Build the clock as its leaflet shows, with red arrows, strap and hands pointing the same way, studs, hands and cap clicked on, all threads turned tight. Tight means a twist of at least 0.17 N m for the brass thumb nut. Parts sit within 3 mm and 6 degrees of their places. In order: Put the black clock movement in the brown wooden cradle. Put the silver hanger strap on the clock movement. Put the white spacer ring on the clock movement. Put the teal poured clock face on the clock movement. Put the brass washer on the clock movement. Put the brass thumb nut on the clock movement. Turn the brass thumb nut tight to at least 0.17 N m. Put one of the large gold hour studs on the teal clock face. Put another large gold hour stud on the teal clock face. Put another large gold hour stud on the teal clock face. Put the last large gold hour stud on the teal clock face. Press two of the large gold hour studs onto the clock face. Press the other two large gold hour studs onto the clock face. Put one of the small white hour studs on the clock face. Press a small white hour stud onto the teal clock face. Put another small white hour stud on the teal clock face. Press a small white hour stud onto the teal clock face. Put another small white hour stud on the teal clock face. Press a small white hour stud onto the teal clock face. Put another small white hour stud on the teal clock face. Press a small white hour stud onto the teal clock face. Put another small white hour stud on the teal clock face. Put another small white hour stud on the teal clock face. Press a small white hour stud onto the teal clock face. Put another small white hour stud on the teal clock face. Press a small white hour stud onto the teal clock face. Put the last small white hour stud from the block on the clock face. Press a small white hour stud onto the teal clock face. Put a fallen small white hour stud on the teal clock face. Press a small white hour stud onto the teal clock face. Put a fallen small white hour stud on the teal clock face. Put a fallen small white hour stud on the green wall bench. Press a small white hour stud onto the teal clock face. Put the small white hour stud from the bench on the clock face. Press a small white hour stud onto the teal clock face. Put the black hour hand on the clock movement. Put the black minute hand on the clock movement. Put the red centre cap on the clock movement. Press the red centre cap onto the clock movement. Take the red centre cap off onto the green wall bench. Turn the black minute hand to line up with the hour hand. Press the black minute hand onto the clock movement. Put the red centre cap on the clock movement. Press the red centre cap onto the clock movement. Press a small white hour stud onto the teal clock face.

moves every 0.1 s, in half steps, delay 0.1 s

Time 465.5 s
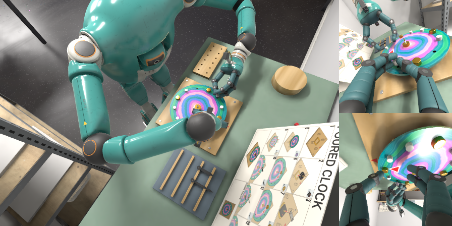C565 R519672321519587546407500537050t500466645i512533647m488533647e436640286 L531673349448522417432548555000t500510645i512496645m488489647e568672471

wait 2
L500502500
L502506498
L502508498
L500506500
hold
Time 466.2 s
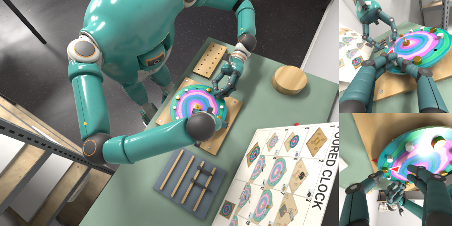C565 R519672321519587546407500537050t500466645i512533647m488533647e436640286 L532674348448522417432548555000t500510645i512496645m488489647e568672470

L500504500
L500504500
hold
L500502500
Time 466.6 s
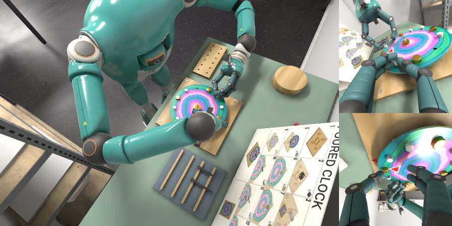C565 R519672321519587546407500537050t500466645i512533647m488533647e436640286 L532675349448522417432548555000t500510645i512496645m488489647e567673471

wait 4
L498502500
L498504500
hold
L498506500
hold
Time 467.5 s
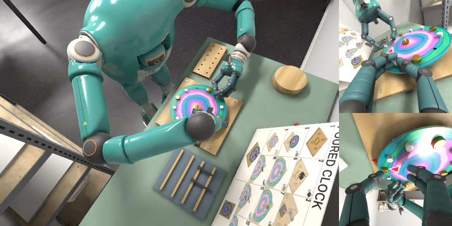C565 R519672321519587546407500537050t500466645i512533647m488533647e436640286 L531675349448522417432548555000t500509645i512496645m488489647e567673471

Lt500497499m500509496
hold
hold
hold
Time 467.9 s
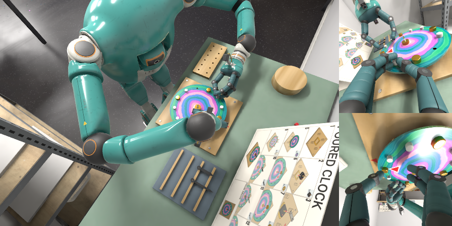C565 R519672321519587546407500537050t500466645i512533647m488533647e436640286 L531675349448522417432548555000t500509645i512496645m488489647e567673471

L500504500502500500500
L500502498506500500500
L500502498508500500500
L502502498508500500500
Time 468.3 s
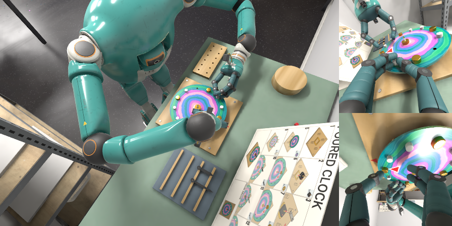C565 R519672321519587546407500537050t500466645i512533647m488533647e436640286 L531675348448524418432546557000t500510645i512496645m488489647e568671470

Lm500507497
L500500500502500500500t500497499i500499501m500505498
hold
hold
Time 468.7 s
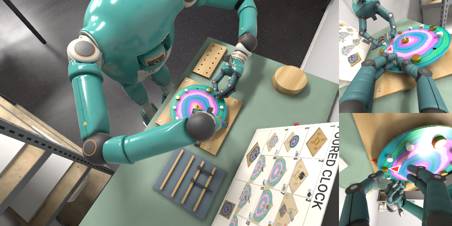C565 R519672321519587546407500537050t500466645i512533647m488533647e436640286 L532675348448527419432544558000t500510645i512496645m488490646e570669469

Lt500496499i500501500
Lt500495498
Lm500506498
hold
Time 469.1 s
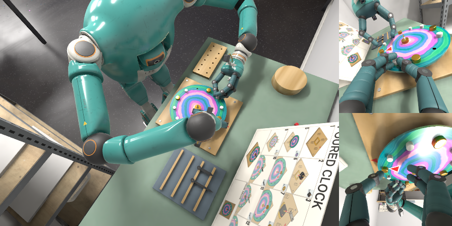C565 R519672321519587546407500537050t500466645i512533647m488533647e436640286 L532675348448527419432544558000t500510646i512496645m488490646e570669469

Lt500496499m500505499
L500498500t500499500m500502499
Lt500501500i500499500m500499500
L500498500t500502500i500497500m500498500
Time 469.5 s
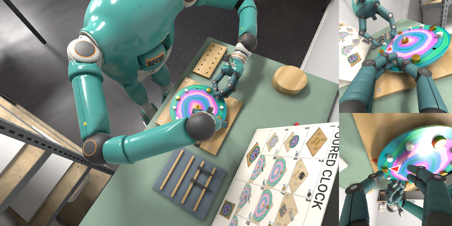C565 R519672321519587546407500537050t500466645i512533647m488533647e436640286 L532675348448527419432544558000t500510646i512496645m488489647e570669469

L500498500t500504499i500496500m500497499
L500496500t500505499i500495500m500496499
Lt500507500i500489501m500493500
Li500490501m500496500
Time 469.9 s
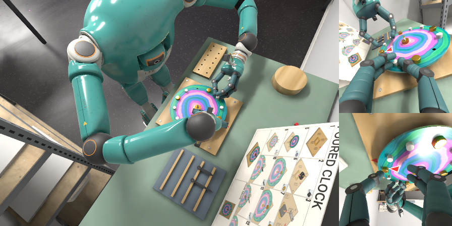C565 R519672321519587546407500537050t500466645i512533647m488533647e436640286 L532675348448527419432544558007t500514645i512493645m488486646e570669469

L500498500i500492501
L500490500
L500482500
L500478500
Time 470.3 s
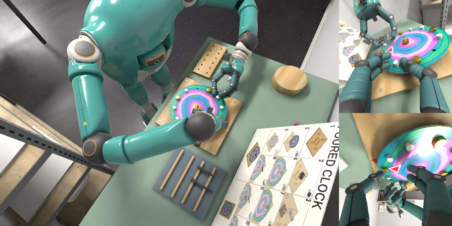C565 R519672321519587546407500537050t500466645i512533647m488533647e436640286 L532674348448527419432544558019t500519646i512483646m488482646e570668469

L500476498
L500476498
L500482500
L500490500
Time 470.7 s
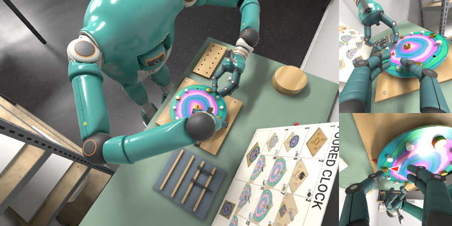C565 R519672321519587546407500537050t500466645i512533647m488533647e436640286 L532669348448527419432544558020t500519646i512482646m488482646e572665469

L500496500
hold
hold
Rt500504500i500496500m500496500 L504500508520494512500t500501500i500499500m500499501
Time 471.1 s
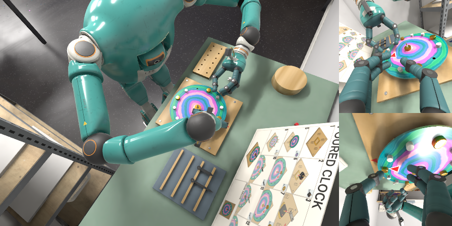C565 R519672321519587546407500537050t500466645i512533647m488533647e436640286 L532667348448527419432544558020t500519646i512482646m488482646e572665469

Rt500512500i500488500m500488500 L510502516540486525500e522430506
Rt500512500i500488500m500488500 L516502520554478531500i500499500e524412506
Rt500505500i500496500m500496500 L516502522560474533500i500499500e520416500
Rt500510497i500492498m500492498 L516502522560470531500
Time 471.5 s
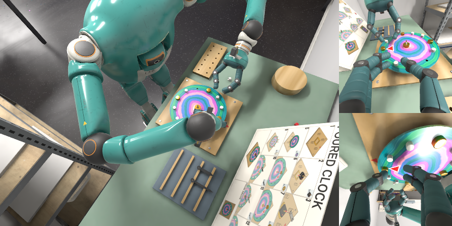C565 R519671321519587546407500537030t500476646i512523647m488523647e436640286 L534668352451542424419512558021t500520646i512482647m488481647e576653469

Rt500503500i500497500m500496500 L516504522558466531500
Rt500511497i500492498m500491498 L516502522558462529500
Rt500522491i500482494m500482494 L516502522558458527500
Rt500503499i500498499m500497499 L516502522556456525500
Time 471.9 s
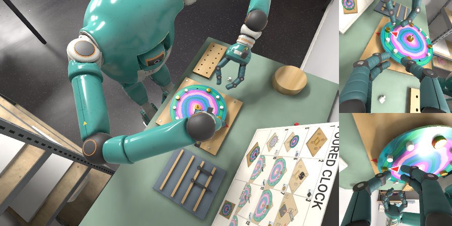C565 R519672321519587546407500537015t500485644i512517645m488516646e436640286 L537669357458563435409472531022t500520646i512481647m488481647e578639468

R500498502498498500500t500491503i500505502m500505502 L516502522554452523500
R502488508492490496500t500486506i500509504 L516502522552450519500
R504478516486478492500m500506502 L516502522550448517500
R508480530476462490500 L514502520548444513500
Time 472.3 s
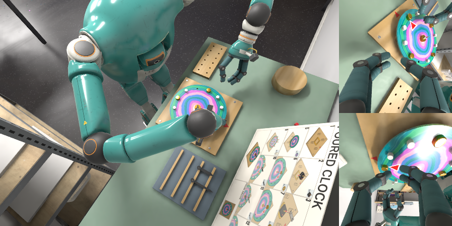C565 R519670322518588544405503532018t500482645i512517646m488517646e437639287 L541670362467580450413454483022t500520646i512481647m488481647e580632463

R511486540466448489500 L514502520548442511500
R513488546464442491500 L516504520546440509500
R513490544464440493500 L516504522544438505500
R513496544466438495500 L514504522542436501500e503482458
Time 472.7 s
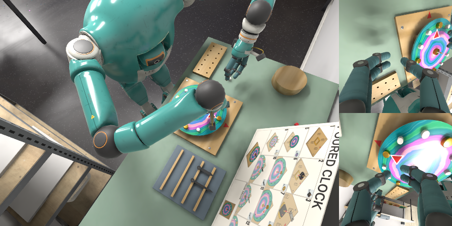C565 R522667330511595528401514492020t500481646i512518647m488518646e446634289 L545671367478592468436462434022t500520646i512481647m488481647e581629456

R511502544468438498500 L514502520540436497500e503482458
R511510544468436502500 L514502520538434493500e503488458
R511516542472440504500e553472535 L514506520534436491500e501490462
R508522532480458504500e534474525 L512520516526446492500
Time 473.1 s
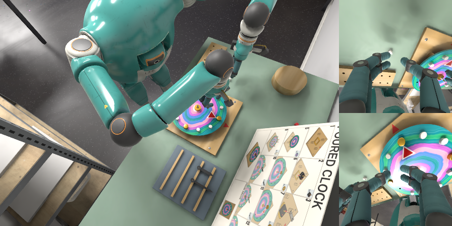C565 R524668339502600507417506445020t500481646i512518647m488518646e458628296 L548671372490599489475487404022t500520646i512481647m488481647e582626448

R504520518488476502500e520482516 L508532512518460492500
R500516506496490502500e506496504 L504536506510480494500
L500530502504494498500
L498518500
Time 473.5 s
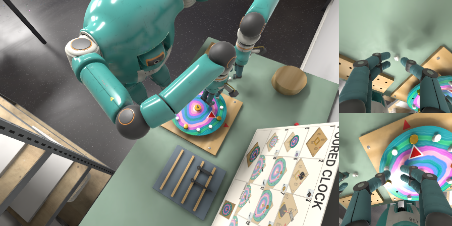C565 R525672342500600500427500432020t500481646i512518647m488518646e464625300 L550678374497600499499499400022t500520646i512481647m488481647e582627443

hold
hold
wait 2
R502510498 L498510498500506500500
R504520498 L496520496500512500500
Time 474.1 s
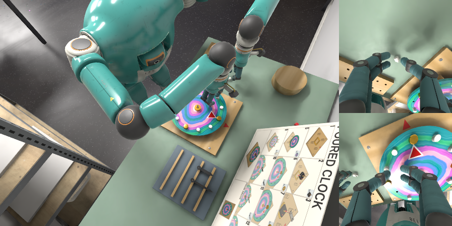C565 R525671342500600500427500432020t500481646i512518647m488518646e463625300 L549679374497600499499499400022t500520646i512481647m488481647e582628442

R502524498 L498522496500510500500
R500524500 L498518498500508500500
R500530498t500498501 L498516498
R498534496t500496502 L500514498
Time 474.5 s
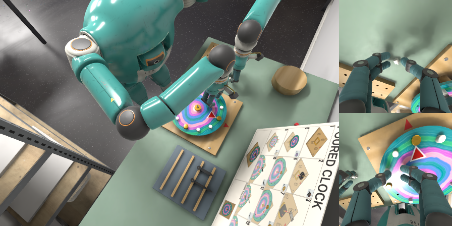C565 R525674342501600501427501432018t500483644i512518647m488518646e463626300 L549683374497600499492499400022t500520646i512481647m488481647e582630442

R496534496
Rt500493504
R496532494t500492505
Rt500491505
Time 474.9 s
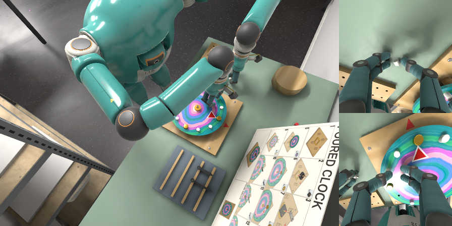C565 R526675342503600501427503432016t500485642i512518647m488518646e463627299 L549685374497600499492499400022t500520646i512481646m488481647e582631441

Rt500490506
Rt500489506
Rt500488506
Rt500487506
Rt500486506
Rt500486506
Rt500486506 L504502496
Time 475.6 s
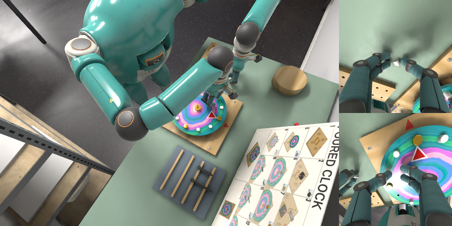C565 R526674342503600501427503432017t500483644i512518647m488518646e463627299 L549685374497600499492499400022t500520646i512481646m488481647e582631441

Rt500485506 L506502496
hold
Rt500484505
hold
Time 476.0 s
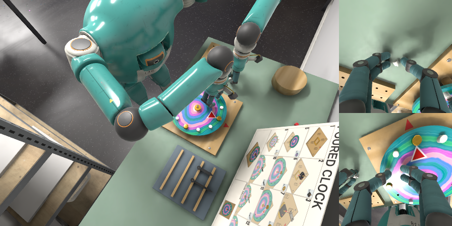C565 R525674342503600502427503432018t500482645i512518647m488518646e463627299 L549685373497600499492499400022t500520646i512481646m488481647e582631441

Rt500484505
R498530498t500483505 Lt500495500i500504501m500506500
R498520498 L504504498i500504500
R500508500 Lt500494500i500505500m500506500
R502498500 Lt500494500i500505500m500506500
R502484502t500488502 Lt500495500i500505500m500506500
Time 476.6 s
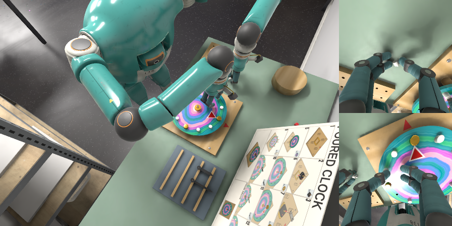C565 R525673341501600501426502432022t500479647i512518647m488518646e463626299 L549685373497600499492499400013t500515646i512483647m488487647e582631441

R502470502t500497500 Lt500495500i500505500m500506500
R500462502t500510497 Lt500500499i500505500m500501499
R500468500t500512497 Lt500500499i500505500
R500478498t500510497 Li500505500
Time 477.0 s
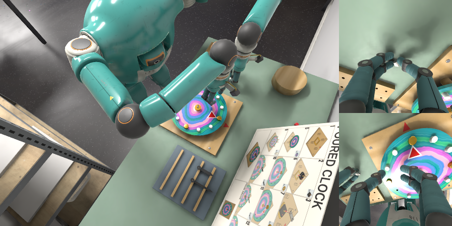C565 R525668342500600500427500432030t500471649i512518647m488518646e464623300 L549685373497600499492499400006t500512646i512489647m488489648e582631441

Li500505500
Lt500498499i500500499m500503499
Lt500494498i500501499m500506498
Lt500493497i500501499m500507497
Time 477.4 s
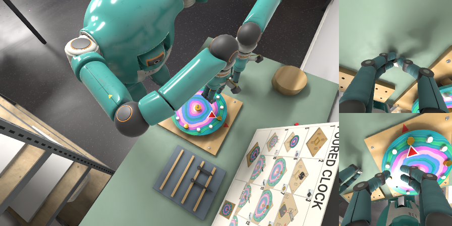C565 R525665342500600500427500432021t500480646i512518647m488518646e464621300 L549685373497600499492499400004t500513645i512494646m488489647e582631441

Lt500494498i500503499m500506498
hold
hold
Lt500498499i500500499m500503499
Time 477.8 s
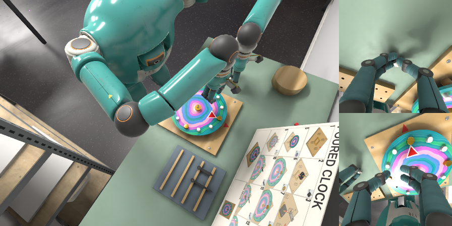C565 R525665342500600500427500432021t500480646i512518647m488518646e464621300 L549685373497600499492499400001t500511645i512496645m488489647e582631441

Lt500501500i500499500m500501500
Lt500502500i500497501m500499500
Lt500503500i500495501m500497500
Lt500504500i500494501m500495500
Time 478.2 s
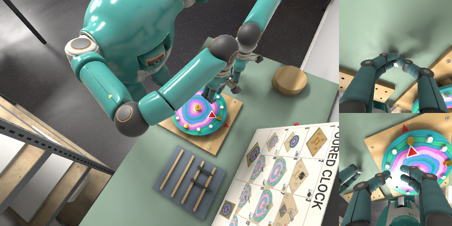C565 R525665342500600500427500432021t500480646i512518647m488518646e464621300 L549685373497600499492499400004t500513645i512494645m488489647e582631441

Lt500505500i500492501m500494500
Lt500506501i500493501m500494501
Lt500506501i500493501
Lt500505501i500493501m500496500
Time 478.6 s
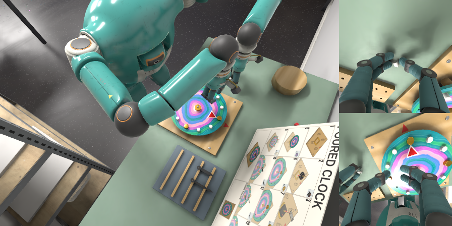C565 R525665342500600500427500432021t500480646i512518647m488518646e464621300 L549685373497600499492499400014t500517645i512488646m488484646e582632441

Li500493501m500496500
hold
L498502500t500499500i500499501m500501500
Lt500496499i500503500m500505499
L496502498t500493498i500505499m500506499
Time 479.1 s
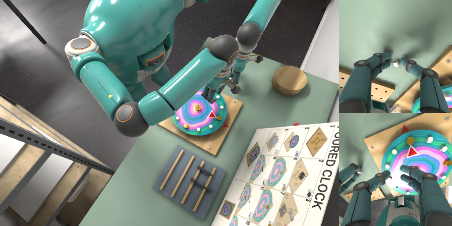C565 R525665342500600500427500432021t500480646i512518647m488518646e464621300 L549685373497600499492499400021t500520645i512483646m488481646e582631441

hold
Lt500496499m500504499
Lt500504502i500496502m500498501
Li500495502
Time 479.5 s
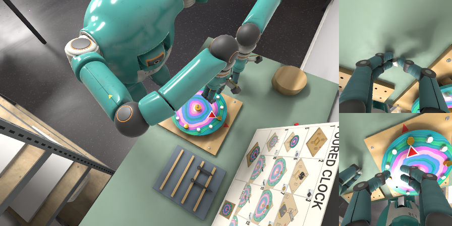C565 R525665342500600500427500432021t500480646i512518647m488518646e464621300 L549685373497600499492499400009t500513644i512487645m488487645e582632441

Li500494502
hold
Li500495501
Lt500495500i500503501m500505500
hold
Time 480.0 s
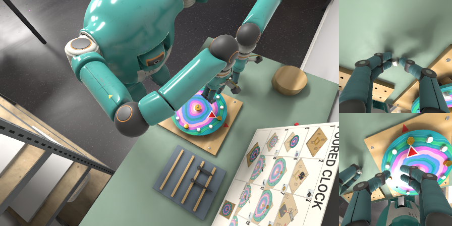C565 R525665342500600500427500432021t500480646i512518647m488518646e464621300 L549685373497600499492499400016t500517645i512484646m488484647e582632441

Li500504500m500505500
Lt500495500i500505500m500505500
Lt500498500i500506500m500505500
Lt500501500m500500499
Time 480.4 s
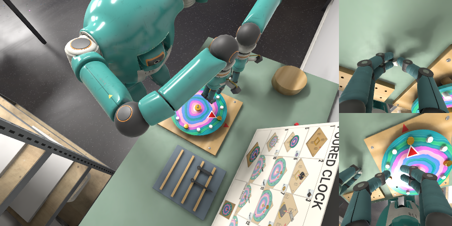C565 R525665342500600500427500432021t500480646i512518647m488518646e464621300 L549685373497600499492499400006t500512646i512488647m488489647e582632441

Li500505500m500500499
Lt500498499i500500499m500502499
Lt500494498i500501499m500505499
Lt500491497i500502499m500508498
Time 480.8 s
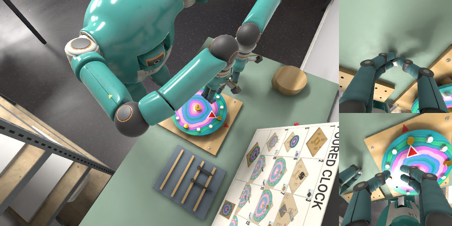C565 R525665342500600500427500432021t500480646i512518647m488518646e464621300 L549685373497600499492499400005t500512645i512492646m488489647e582632441

Lt500493498i500504499m500507498
hold
Lt500495498
hold
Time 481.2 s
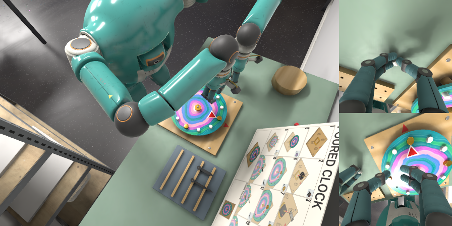C565 R525665342500600500427500432021t500480646i512518647m488518646e464621300 L549685373497600499492499400000t500510645i512496645m488489647e582632441

hold
L500498502
L500494500
L500490500m500509497
L500486500
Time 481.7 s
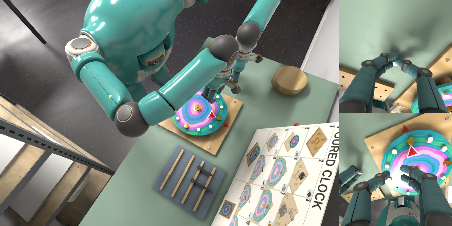C565 R525665342500600500427500432021t500480646i512518647m488518646e464621300 L549684373497600499492499400000t500510645i512496645m488489647e582631441

L502478500
L502472500
L500472500
L500476500
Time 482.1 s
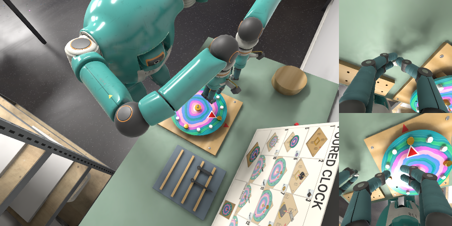C565 R525665342500600500427500432021t500480646i512518647m488518646e464621300 L549679373497600499492499400000t500510645i512496645m488489647e582629441

L500486500
L500494498
hold
hold
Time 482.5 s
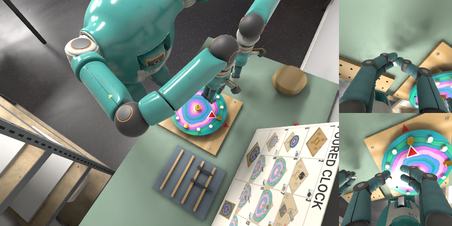C565 R525665342500600500427500432021t500480646i512518647m488518646e464621300 L549676373497600499492499400000t500510645i512496645m488489647e582628441

hold
hold
hold
L498500502
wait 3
R500494500500518500500t500492500i500509500m500509500 L500488500498516500500
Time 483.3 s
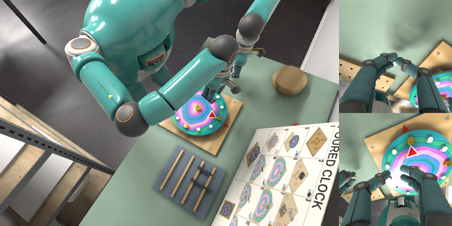C565 R525665342500600500427500432021t500480646i512518647m488518646e464621300 L549676373497600499492499400000t500510645i512496645m488489647e582628440

R500486500500540500500t500486500i500515500m500515500 L500474500498532500500
R500482500500552500500t500487500 L500466500498542500500e498480498
R500482500502554500500 L500464500500544500500
R500484500502548500500 L500468500500540500500
